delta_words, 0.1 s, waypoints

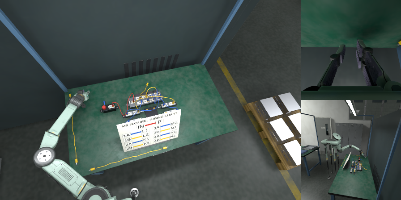R -433 1143 590, -7 72 69, -99 5 -16, 27. Base. Camera 1189, 7 90 43, 100 -8 0

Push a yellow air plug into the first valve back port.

R left 92 up 10 near 15 tipnear 3 ccw 5 tipleft 18 B500500500
